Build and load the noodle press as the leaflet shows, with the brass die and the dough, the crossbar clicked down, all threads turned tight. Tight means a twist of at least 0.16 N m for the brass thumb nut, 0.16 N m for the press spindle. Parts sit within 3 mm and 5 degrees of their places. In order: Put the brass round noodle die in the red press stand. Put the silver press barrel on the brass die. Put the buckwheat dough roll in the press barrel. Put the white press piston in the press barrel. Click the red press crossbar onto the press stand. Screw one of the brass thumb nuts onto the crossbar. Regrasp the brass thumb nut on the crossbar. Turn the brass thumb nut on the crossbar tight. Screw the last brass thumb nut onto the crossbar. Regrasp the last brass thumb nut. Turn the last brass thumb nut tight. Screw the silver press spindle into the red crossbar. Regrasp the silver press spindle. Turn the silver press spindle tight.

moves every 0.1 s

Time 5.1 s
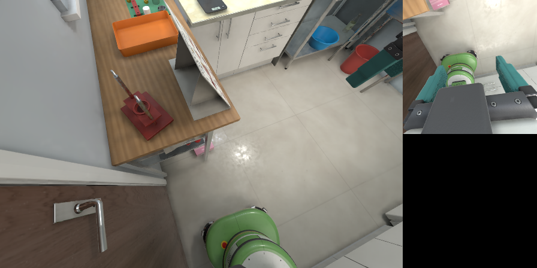C569 R596560307500600500596500529094e645506236 E483569

hold
hold
hold
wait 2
B501499500
B504496500
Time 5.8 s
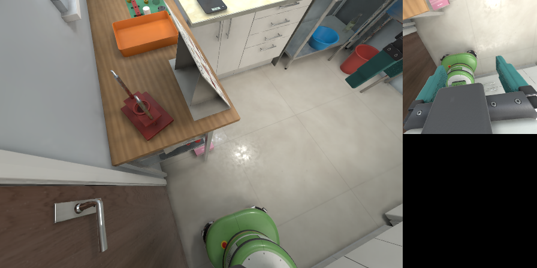C569 R596560307500600500596500529094e645506236 E483569

B508493500
B512490500
B516487500
B520484500
B523480500
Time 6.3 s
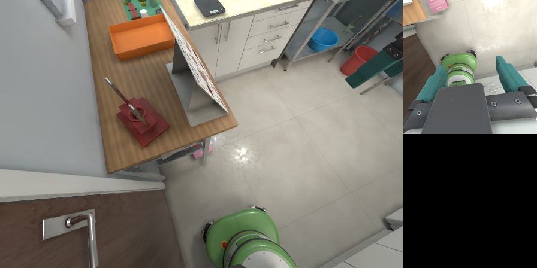C569 R596560307500600500596500529094e645506236 E483569

B526478500
B530475500
B533473500
B535471500
B537469500
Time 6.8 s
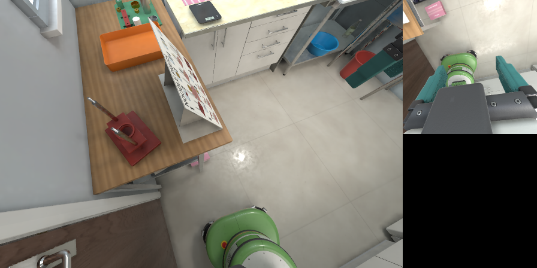C569 R596560307500600500596500529094e645506236 E483569

B539467501
B541465500
B542465500
B542464500
B543464500
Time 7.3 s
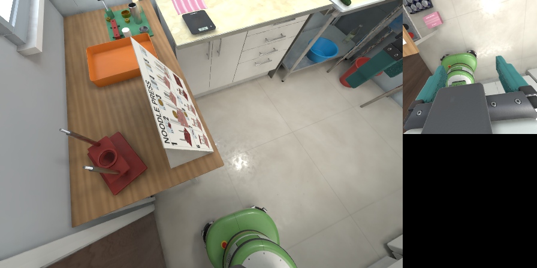C569 R596560307500600500596500529094e645506236 E483569

B544464500
B543464500
B542464501
R500499499 B542465500
B541466500
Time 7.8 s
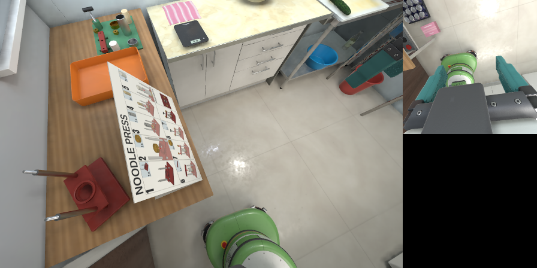C569 R596560307500600500596500529094e645506236 E483569

B538467500
B536469500
B534472500
B532474500
B529476500
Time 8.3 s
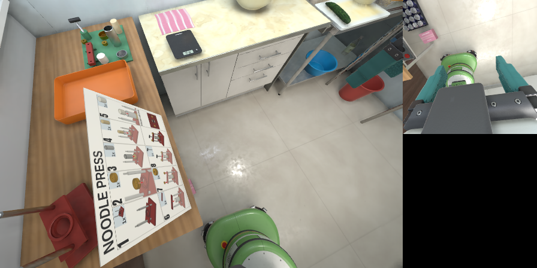C569 R596560307500600500596500529094e645506236 E483569

B525478500
B522481500
B519485500
B515488500
B511490500
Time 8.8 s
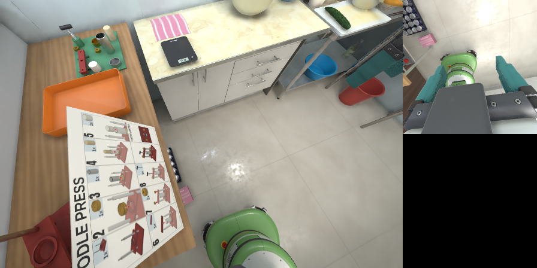C569 R596560307500600500596500529094e645506236 E483569

B507494500
B503497500
B502498502
B504496506
B507492509
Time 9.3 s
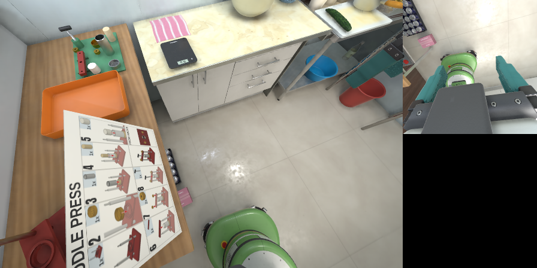C569 R596560307500600500596500529094e645506237 E483569

B510489513
B513485518
B517481522
B520478526
B523475530
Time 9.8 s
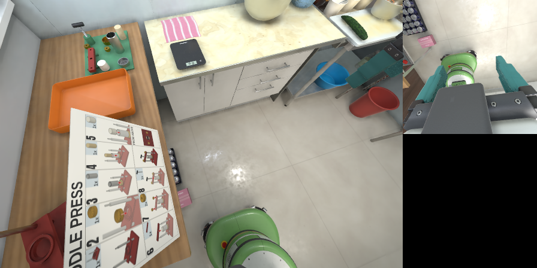C569 R596560307500600500596500529094e645506236 E483569

B526472534
B529469538
B531466541
B534464544
B537462546
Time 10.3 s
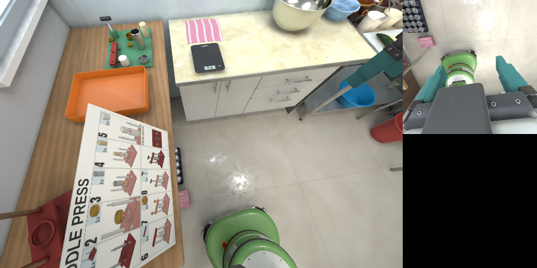C569 R596560307500600500596500529094e644506236 E483569

B538459549
B540457552
B542456553
B544455555
B545454557
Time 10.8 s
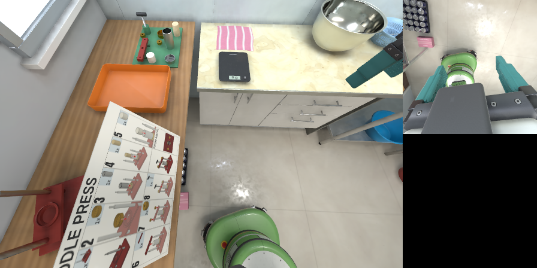C569 R596560307500600500596500529094e645506236 E483569

B545453557
B546452558
B547452559
B547452559
B546452559
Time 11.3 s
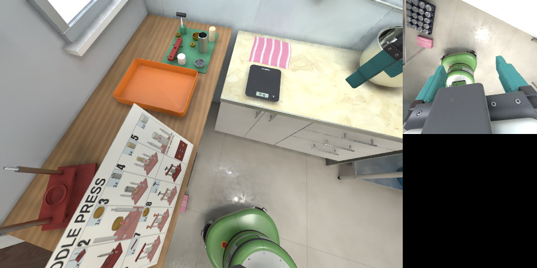C569 R596560307500600500596500529094e645506236 E483569

B545452558
B545453557
B545454556
B543455555
B542456553
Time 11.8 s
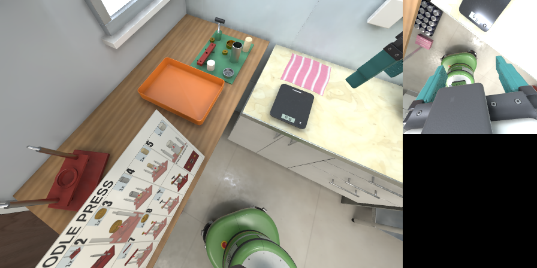C569 R596560307500600500596500529094e644506236 E483569

B540458551
B538460549
B536462546
B533464543
B531467540
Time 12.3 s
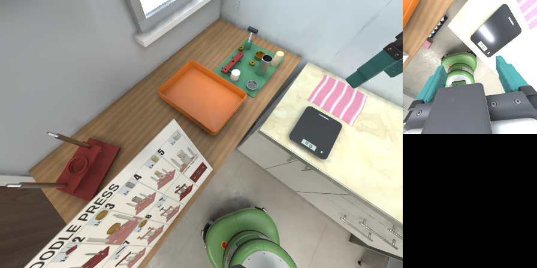C569 R596560307500600500596500529094e645506236 E483569

B529470537
B526472533
B522475529
B519479525
B517482521
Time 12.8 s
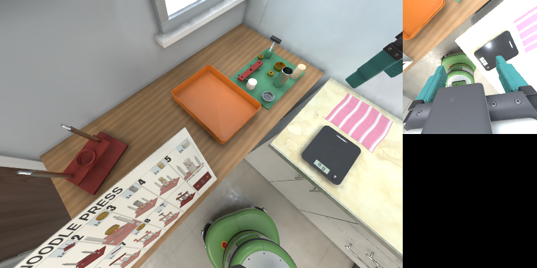C569 R596560307500600500596500529094e645506236 E483569

B513485517
B510489513
B507493509
B503496505
hold
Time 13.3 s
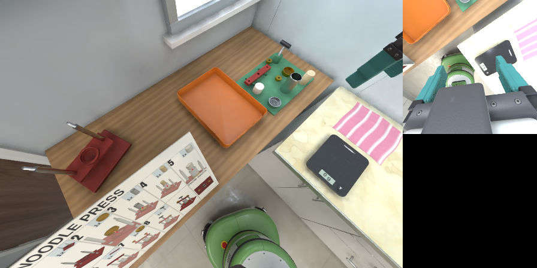C569 R596560307500600500596500529094e645506236 E483569

hold
hold
B501500500
B504498501
B511496502
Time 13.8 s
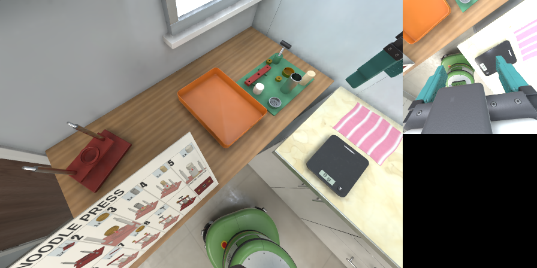C569 R596560307500600500596500529094e645506236 E483569

B519494503
B525492504
B530490505
B534489506
B537488507
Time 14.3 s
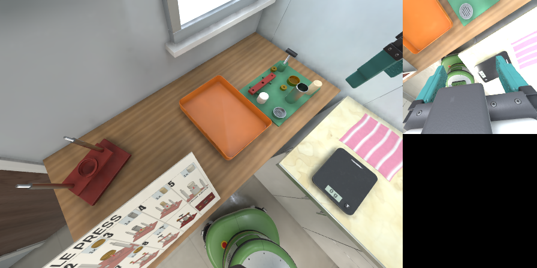C569 R596560307500600500596500529094e645506236 E483569

B538488507
B537488507
B534489506
B529490505
B524492505
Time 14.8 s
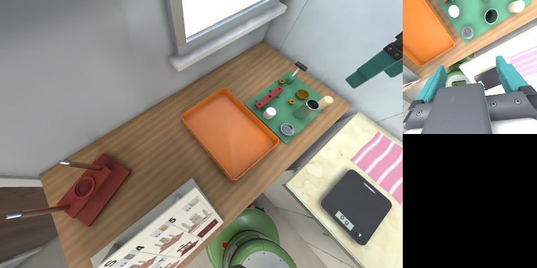C569 R596560307500600500596500529094e645506236 E483569

B518494504
B510497502
hold
hold
hold
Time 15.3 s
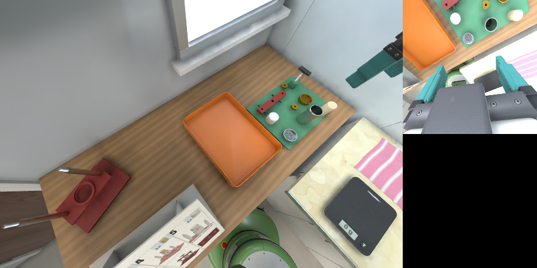C569 R596560307500600500596500529094e645506236 E483569

R506510508500500500480
R513522515
R518533523500503500500
R520539527500505500500
R520543529500507500500e499525517
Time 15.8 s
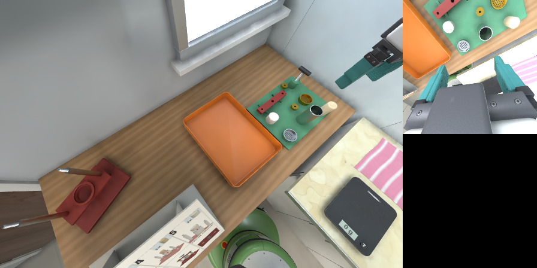C569 R603573316500600499597501526083e645515241 E483569

R520544529501508500500e497524518
R520543529501509499500
R521543530501509499500
R521543530501509499500
R521544529501509500500
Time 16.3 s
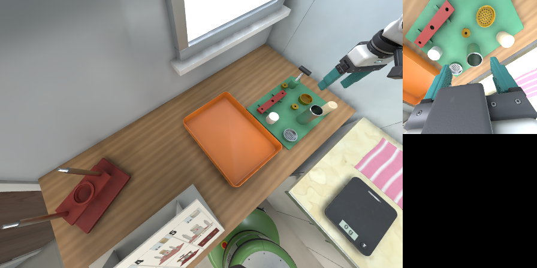C569 R614596331500600499599500510074e643529251 E483569

R522543529501508500500e490524522
R523543528501508499500e489522521
R523543527501509499500e487524522
R521541523501508500500e487524519
R514534515501506500500e489520515
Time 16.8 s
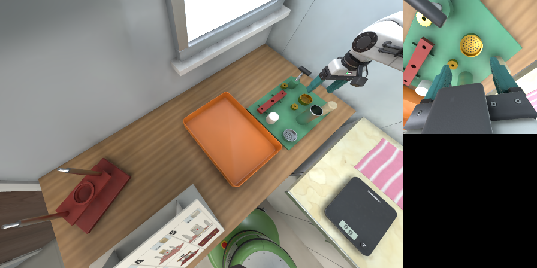C569 R626619345499600499600501495074e637542262 E483569

R507526507e493514508
R502515503501501499500e496509504
Re499503501
hold
hold
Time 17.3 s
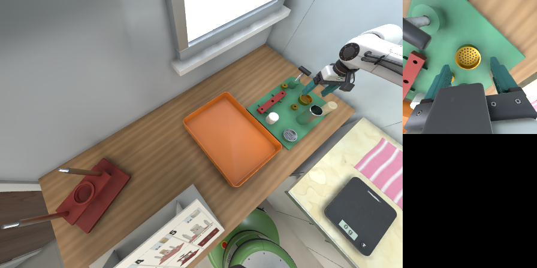C569 R627626347500600500600500492074e635546264 E483569

R498512500
R496524499
R496527499
R499520500
R500511500
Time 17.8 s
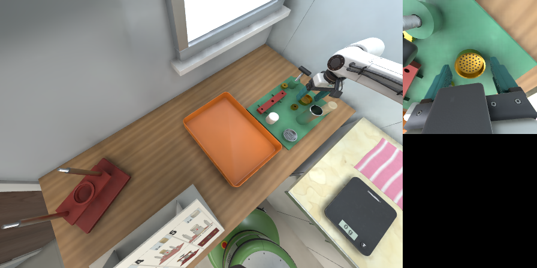C569 R626636347500600500600500492074e632552265 E483569

R500504500
hold
hold
R500499500500500500472
hold
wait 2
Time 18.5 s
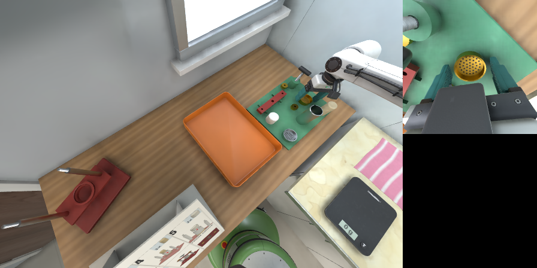C569 R626637347500600500600500492069e632552265 E483569

hold
hold
hold
hold
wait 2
R499487500
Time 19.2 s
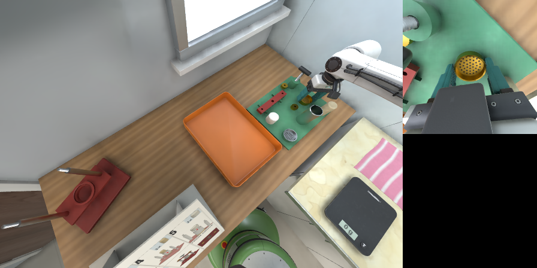C569 R626637347500600500600500492057e632552265 E483569

R496475499e507483498
R485469499
R471471498
R458477495
R450483492
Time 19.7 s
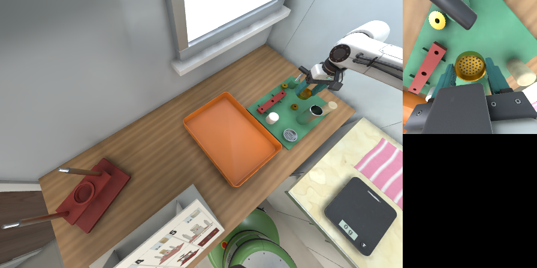C569 R612623346500600500600500492057e634546264 E483569

R446489491e497499506
R446492490e495499510
R446495488e494502510
R447496485e493504510
R447496484499498501500e491505512
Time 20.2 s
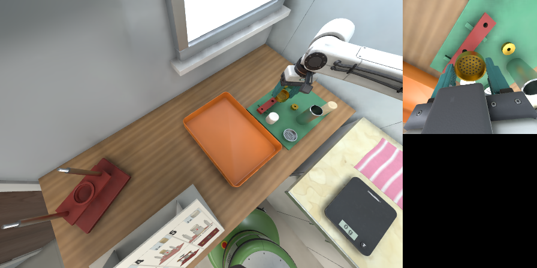C569 R586620340501600500600500492057e632546269 E483569

R447497483499497501500e489506514
R447497482500497500500e488506516
R448497482500496500500e487505517
R449497480500496500500
R449497479500497500500
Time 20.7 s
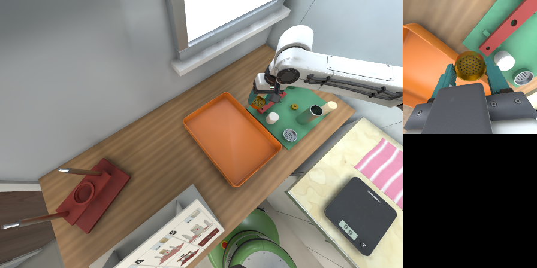C569 R555618330500600500600500499057e625549278 E483569

R449497478500497501500
R450496478500496501500e477507522
R450496476500496500500e474505524
R450496475499497500500e471507524
R451495474499497500500e468509523
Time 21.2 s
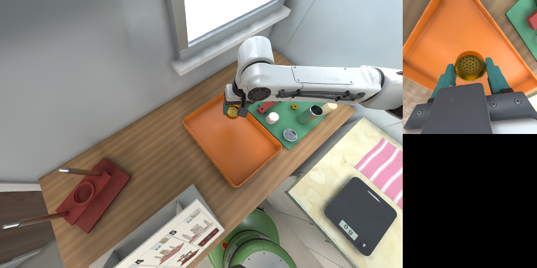C569 R529616317500600500600500505057e612554289 E483569

R452495474500496500500e466509522
R452495472500496501500e463508521
R452494472500497501500e460507521
R453494472500497500500e457507520
R453494471500496500500e454506518
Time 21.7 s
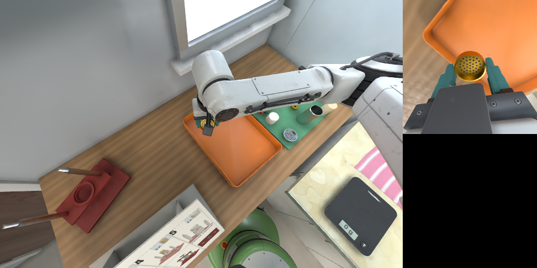C569 R503614302500600500599500511057e591558301 E483569

R454493470500496500500e452505516
R454492470500497501500e450503514
R455493469500497500500
R455492469500497500500
R455492468500496501500e447498506
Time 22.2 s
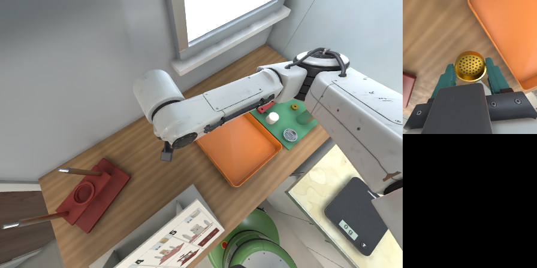C569 R481610288500600500599500517057e564560308 E483569

R455491469500496501500e445483508
R455491469500497500500e444481505
R456491468500497500500e444489498
R456491467499496501500e446495492
R455490468500496501500e447495488
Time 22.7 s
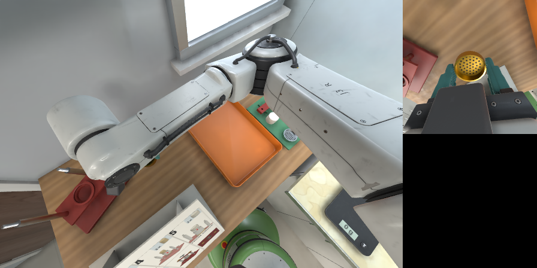C569 R454605269500600500597500524057e533554309 E483569

R456491469500497500500e447492485
R456491469500497500500
R454491470
R454492470
R453494472e454490473
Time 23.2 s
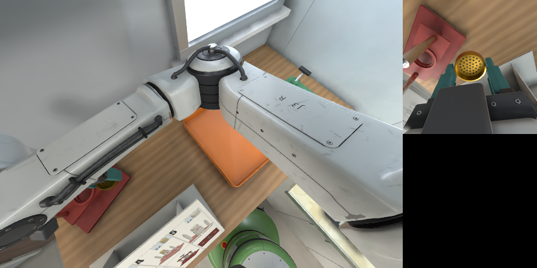C569 R430602253501600500596499528057e506550298 E483569

R451495475e456487471
R450498478e458490467
R449502482e462493464
R453511489e467495465
R460518495e475501468
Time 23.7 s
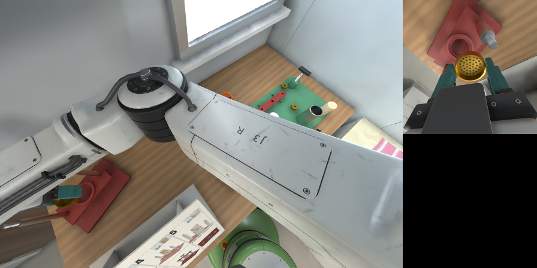C569 R404604243501600500596499528057e484545280 E483569

R474523500e486511476
R488522502e496515486
R497515502e502510496
hold
hold
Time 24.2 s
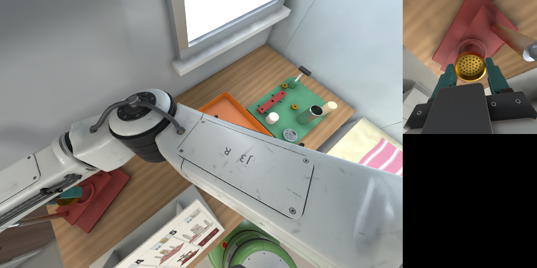C569 R399612243500600500596500528057e480550272 E483569

hold
R500499501
R500501501
R502508502
R503517503
R503519503
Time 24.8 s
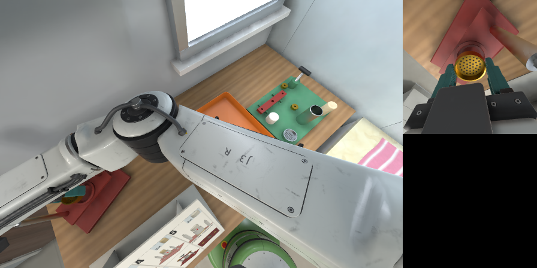C569 R399615244500600500596500528057e480552272 E483569

R502518501
R500514501
R500511500
hold
R500503500
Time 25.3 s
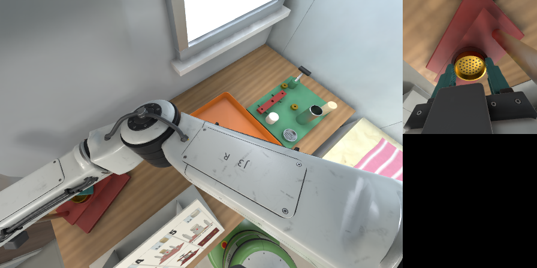C569 R399622245500600500596500528057e481555271 E483569

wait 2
R500501500
R501499500
hold
R500499499
R500499499
R500500499
R500501500
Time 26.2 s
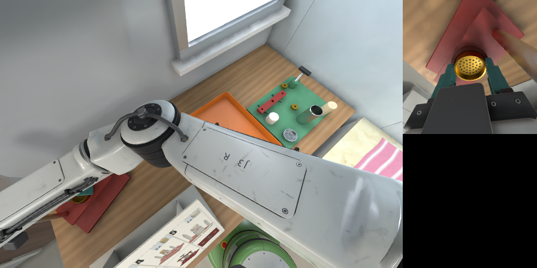C569 R399622244500600500596500528057e481555271 E483569

R500503500
hold
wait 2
R501501499500500500511
hold
hold
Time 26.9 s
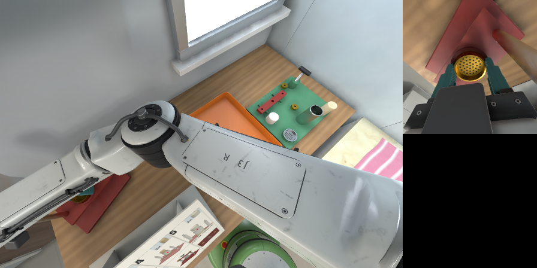C569 R399622245500600500596500527057e481556271 E483569

hold
hold
hold
R500497500
R500486501e500491505
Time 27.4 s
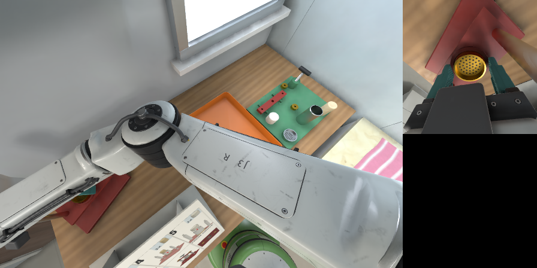C569 R400622244500600500596500527068e481556271 E483569

R502472501e501485510
R508459503e504482516
R516452505e510481523
R527454509
R536461512
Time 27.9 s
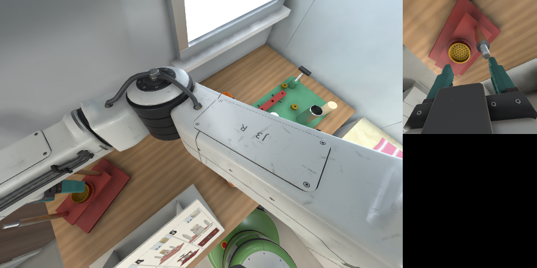C569 R408600247500600500596501527068e485547281 E483569

R543469516
R547475519e535494535
R549482522500501499500e540483538
R550487524e543483536
R551491525e547490532
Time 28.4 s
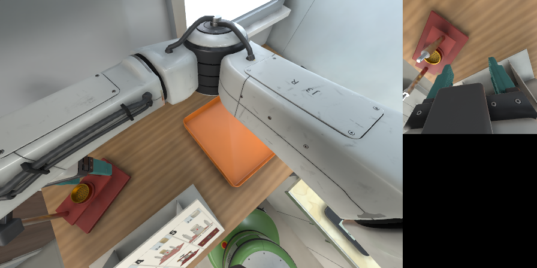C569 R433589258499600500596501527068e505542300 E483569

R551494526e548485529
R551496527e551486526
R551498528e554492522
R550500528
R549501528
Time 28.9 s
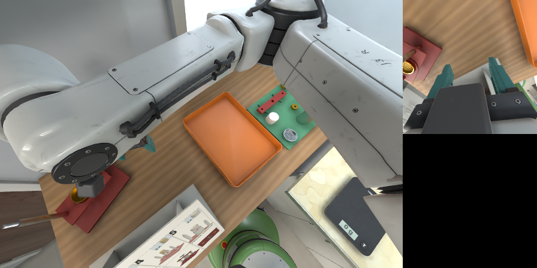C569 R460588273499600500596501527068e533538313 E483569

R549502529
R549503530e560502505
R548504530500501500500e560500501
R548504529
R548505529
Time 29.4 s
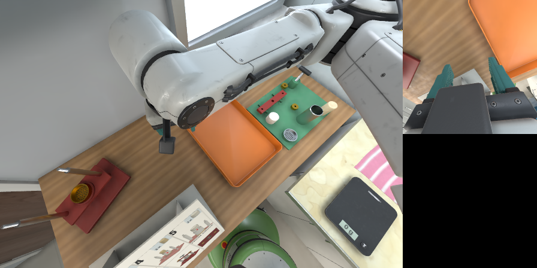C569 R483589287499600500597501526068e565539314 E483569

R548505530
R547505530
R547506529e552497482
R548506529
R548506529
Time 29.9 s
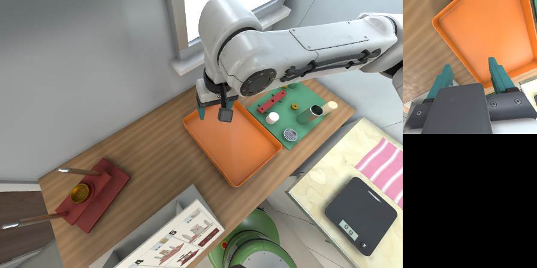C569 R512593304499600500597501526068e595540305 E483569

R548506528
R549507527
R549506526500501499500e538496472
R549506526e534496472
R550506524e532496471
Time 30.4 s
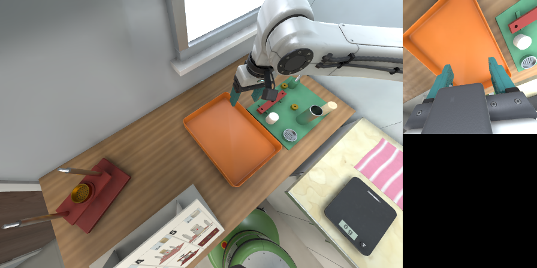C569 R538597319500600499597500525068e617540290 E483569

R551507522e530498470
R552505521e526497471
R553505519e524497471
R554505516e522497471
R554505512e520497471
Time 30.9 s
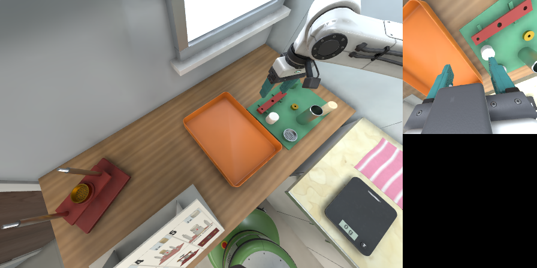C569 R566600328500600500597500525068e631538274 E483569

R555504509e519496470
R556504505500501500500e517503468
R555504500e515507467
R555505495e514503467
R554505489
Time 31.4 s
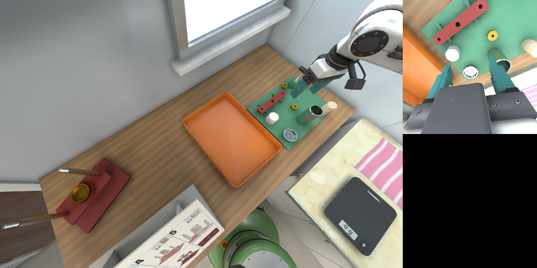C569 R596602329499600499597501524068e639539257 E483569

R553506485
R547509482
R539513481
R524516486
R510517493
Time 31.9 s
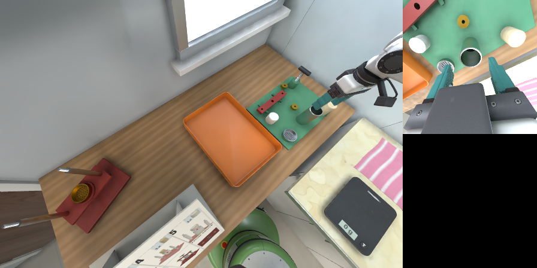C569 R616609320499600500597501524068e644542240 E483569

R502512498
hold
R500500500
hold
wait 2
R500512500e499504501
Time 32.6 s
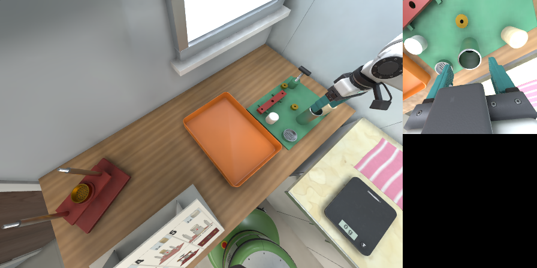C569 R616611320500600499597500524068e644543239 E483569

R499525501e497512501
R499527501e496515501
R500521500e497511500
R500512499
hold
